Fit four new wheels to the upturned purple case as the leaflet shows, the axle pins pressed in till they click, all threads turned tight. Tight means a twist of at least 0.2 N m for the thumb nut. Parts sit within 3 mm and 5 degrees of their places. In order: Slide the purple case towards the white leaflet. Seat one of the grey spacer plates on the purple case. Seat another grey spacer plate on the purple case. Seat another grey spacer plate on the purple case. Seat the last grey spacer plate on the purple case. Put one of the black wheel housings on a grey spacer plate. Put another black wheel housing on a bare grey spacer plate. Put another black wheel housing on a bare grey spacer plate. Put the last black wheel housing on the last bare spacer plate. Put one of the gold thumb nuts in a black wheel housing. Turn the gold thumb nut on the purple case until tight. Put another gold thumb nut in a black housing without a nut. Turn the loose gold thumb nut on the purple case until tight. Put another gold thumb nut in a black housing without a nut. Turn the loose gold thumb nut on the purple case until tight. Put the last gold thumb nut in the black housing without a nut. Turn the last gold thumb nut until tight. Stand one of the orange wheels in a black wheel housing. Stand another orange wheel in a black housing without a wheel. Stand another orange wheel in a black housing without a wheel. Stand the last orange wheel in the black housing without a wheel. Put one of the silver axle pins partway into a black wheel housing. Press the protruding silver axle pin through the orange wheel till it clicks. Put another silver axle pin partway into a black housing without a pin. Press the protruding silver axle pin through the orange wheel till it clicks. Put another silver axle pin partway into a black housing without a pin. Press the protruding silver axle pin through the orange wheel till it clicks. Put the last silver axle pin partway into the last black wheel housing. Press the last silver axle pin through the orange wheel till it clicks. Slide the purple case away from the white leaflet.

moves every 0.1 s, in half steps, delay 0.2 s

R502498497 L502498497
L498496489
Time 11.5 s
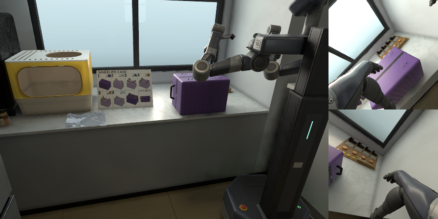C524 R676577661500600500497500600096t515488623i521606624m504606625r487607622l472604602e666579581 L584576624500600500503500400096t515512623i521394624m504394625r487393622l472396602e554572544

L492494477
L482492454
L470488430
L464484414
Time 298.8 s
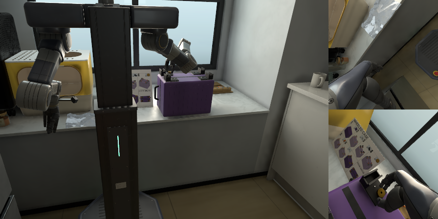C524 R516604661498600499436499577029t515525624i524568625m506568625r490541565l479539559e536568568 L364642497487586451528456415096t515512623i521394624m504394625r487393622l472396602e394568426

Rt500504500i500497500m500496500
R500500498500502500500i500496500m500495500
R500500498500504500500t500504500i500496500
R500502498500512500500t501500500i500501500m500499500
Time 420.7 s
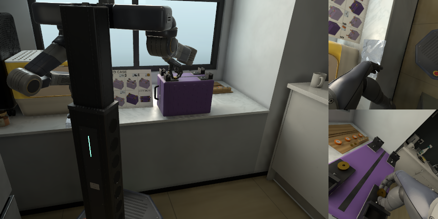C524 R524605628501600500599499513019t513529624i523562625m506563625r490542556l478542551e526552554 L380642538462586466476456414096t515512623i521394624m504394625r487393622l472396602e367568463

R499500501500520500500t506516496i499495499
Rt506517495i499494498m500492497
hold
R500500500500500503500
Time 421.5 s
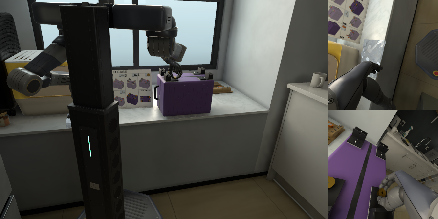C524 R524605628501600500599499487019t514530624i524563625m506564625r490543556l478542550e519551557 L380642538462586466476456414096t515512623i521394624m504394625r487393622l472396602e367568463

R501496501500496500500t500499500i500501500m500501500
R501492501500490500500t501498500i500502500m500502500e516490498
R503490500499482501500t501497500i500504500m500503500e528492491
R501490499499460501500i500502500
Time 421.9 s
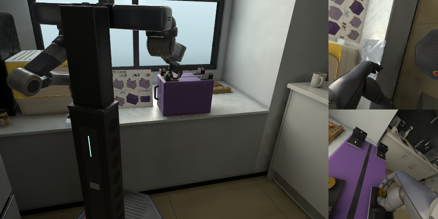C524 R524605628502600500600498490023t514527624i524564625m506566625r490543556l478542550e521550557 L380642539462586466476456414096t515512623i521394624m504394625r487393622l472396602e367568463

R501494496500436500500
R501498493501420501500i500501500m500501500r500499502l500499501
R501500493500412503500r500498506l501498505e588514443
R497502494499408501500r500498506
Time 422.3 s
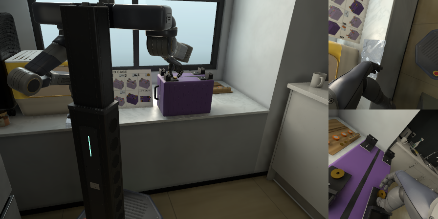C524 R524603629502600500597498525027t514526624i524566625m506568625r490543556l478542550e535553549 L380642539462586466476456414096t515512623i521394624m504394625r487393622l472396602e367567463

R496504496500408500500
R499504496500408500500l500500502e562508438
R499502496500410500500i500501501m501500500r500500502
R500500497501414501500l500500502e542498454
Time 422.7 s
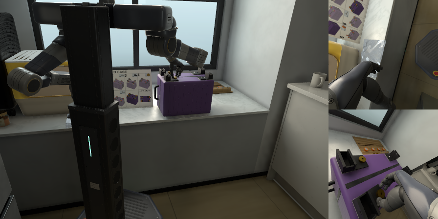C524 R524604628501600501559499581028t515525624i524568625m506569625r490541562l479540555e550555536 L380642539462586466476456414096t515512623i521394624m504394625r487393622l472396602e367568463

R500500497500420503500t500499500r500500502
R501498499500424503500r500500502l500500502
R503496500501426501500r500500502
R503498500501428501500
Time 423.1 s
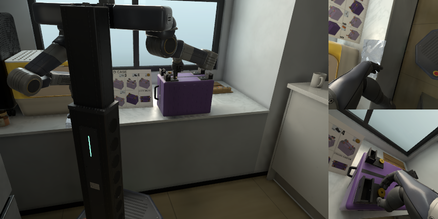C524 R524605627501600500500500600029t515525624i524569626m507568625r490541564l478540557e557555529 L380642539462586466476456414096t515512623i521394624m504394625r487393622l472396602e367568463

R500498500501430501500l501500501
R499498499501444501500
R501498499500462500500e488494519
R499498499500480500500
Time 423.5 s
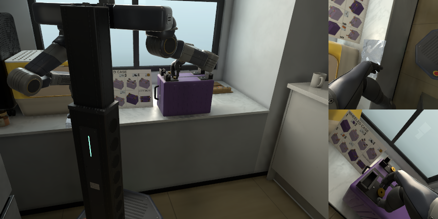C524 R524605627499600501450499586029t514525624i524569626m507568625r490541566l479540559e555557530 L380642539462586466476456414096t515512623i521394624m504394625r487393622l472396602e367568463

Rl500499500
hold
hold
R500500497t501504500i500494500m500496500
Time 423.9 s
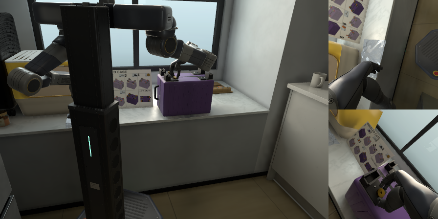C524 R524604627499600501439498579029t514525624i524569626m507568625r490541566l479539559e554556532 L380642539462586466476456414096t515512623i521394624m504394625r487393622l472396602e367567463

R500502497500504500500
R499502499500512500500t500504500i500496500m500495500
R499502499499524499500t500499500m499500500
R500502497499540499500t501508498i499495498m500497499r500500499
R500500497500552500500t502516495i499491497m500494497r500500497l500500498
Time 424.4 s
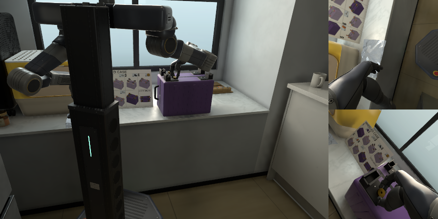C524 R524605628499600501445499583023t515527624i524564626m507565625r490541566l479539559e555556531 L380642539462586466476456414096t515512623i521394624m504394625r487393622l472396602e367568463

R499498499501558499500t502516496m500492497l501500497
R499498499500562500500i498491498r500500497e507484498
R499498499501564501500t503516495i498490497m499492497r500500497l501501497
R497498500500568500500t503517495
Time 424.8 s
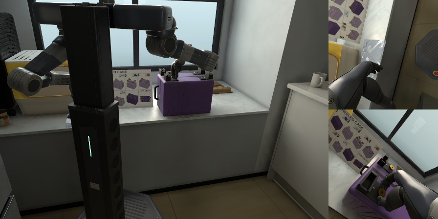C524 R524605627500600501480499598019t514529624i524563625m507564625r490540563l479539557e557554528 L380642539462586466476456414096t515512623i521394624m504394625r487393622l472396602e367568463

R497498500500572500500r500500497l500500498
R499498501500574500500t503518495i498490497m500492497l500500498e471494539
R499498501500574500500t503519494m500491497r500501497l500500498
R499498501500576500500
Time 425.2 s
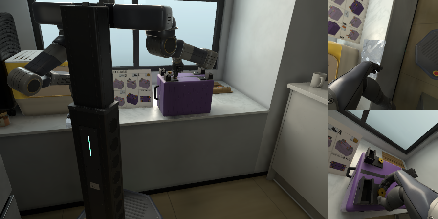C524 R524605628500600501531499595019t514529624i524562625m506564625r490540560l479539554e554554534 L380642539462586466476456414096t515512623i521394624m504394625r487393622l472396602e367568463

R499500501500576500500t504518495i498491497m500493497l500501499
R499500501499576499500t504516495i499492497r499501498l500501499e437490556
R499498501499576499500t505515496i499493498m500494498
R499498501500576500500t505513496i499494498m500495498r499501499l500501499
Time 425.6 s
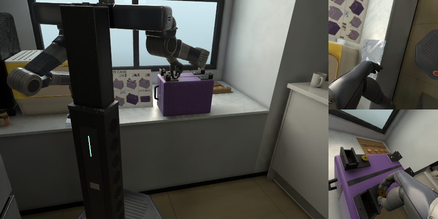C524 R524605628501600501577499564019t513529624i524561625m506563625r491541557l479540552e543553544 L380642538462586466476456414096t515512623i521394624m504394625r487393622l472396602e367568463

R499500501500576500500i499495498r500501499
R499500501500572500500t505513497l500501499
R497498500500558500500t505514497
R497498500499540501500t506518495i498492498m500492497
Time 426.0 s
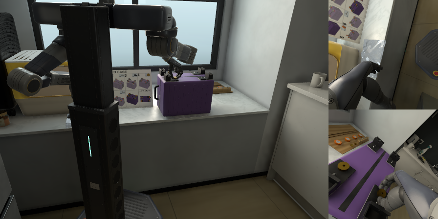C524 R524605628501600500599499512019t513528624i524561625m506564625r490542556l478541551e527552554 L380642538462586466476456414096t515512623i521394624m504394625r487393622l472396602e367568463

R499500501499520501500t506519494
Rt506518494
Rt506516495
Rt506515496
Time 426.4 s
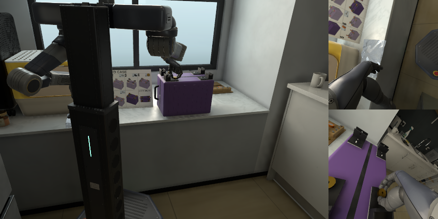C524 R524605628502600499599498487019t513530624i524562625m506564625r490543556l478542551e519550557 L380642539462586466476456414096t515512623i521394624m504394625r487393622l472396602e367568463

Rt505511497i499494498m500494498
R500496500t502504499i500498499m500498499
R500494500501498501500t500499500i500501500m500501500
R500492500501490501500t500498500i500502500m500502500
R500490500499478501500t500498500i500504500m500503500e530496490
